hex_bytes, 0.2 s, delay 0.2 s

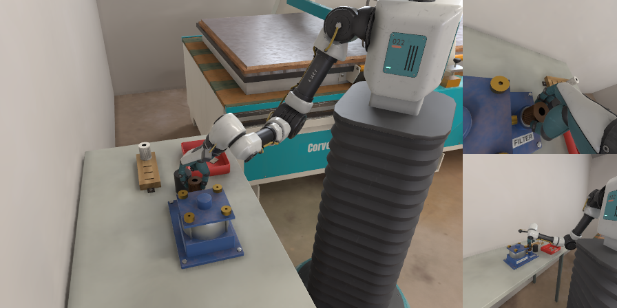R -112 655 881, 1 100 0, -93 1 36, 32, tips 15 23 124, 24 70 125, 6 70 125, -10 41 57, -21 40 52. Base. Camera 754, 0 53 85, 100 1 0

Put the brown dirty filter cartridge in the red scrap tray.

7FE7FE794800800800D3B8008008008008008008008008008048167FB800800800800800800
